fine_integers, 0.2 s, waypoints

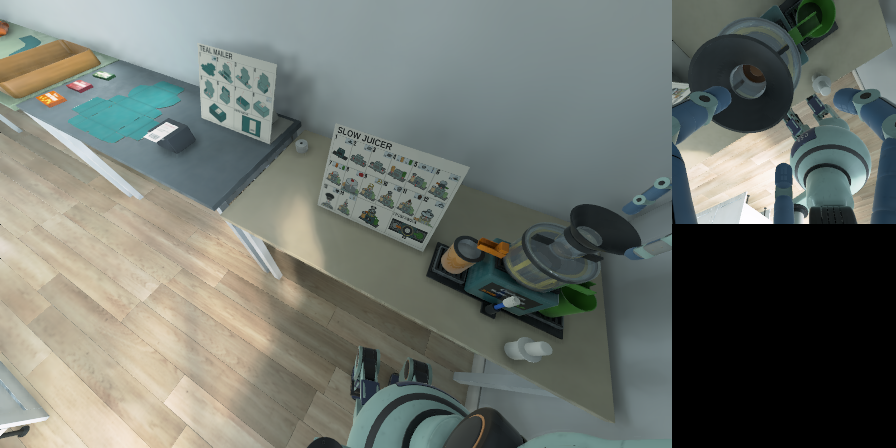R 317 -221 1158, 0 1 -100, -99 -17 0, 94, tips 0 -57 147, 47 27 147, -47 27 147. Base. Camera 42 226 1462, 52 12 -85, 23 -97 0
31705,-22145,115830,-23926,20206,66,9414,0,-5717,14695,4683,2709,14674,-4682,2677,14674,0,0,0

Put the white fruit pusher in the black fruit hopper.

26796,-23230,115502,-22594,21785,125,7761,0,-5174,14694,3690,2114,14673,-3689,2082,14673,18,-33,1
